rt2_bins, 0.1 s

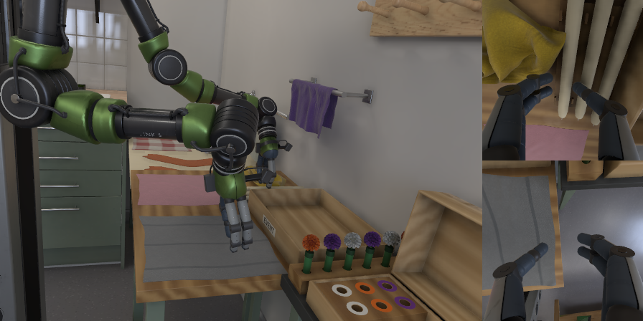R 377 -271 105, 17 -7 -98, 8 -99 9, 45, tips 0 -31 146, 12 31 146, -12 31 146. L 600 218 43, 7 0 -100, 5 -100 0, 30, tips 0 24 145, 12 -23 147, -12 -23 147. Camera 199 -919 455, 25 93 -28, 97 -23 10

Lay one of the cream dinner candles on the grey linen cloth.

0 128 128 128 128 128 128 165 128 128 128 128 128 128 128 128 128 128 128 126 128 128 128 195 128 128 128 128 128 128 128 128 128
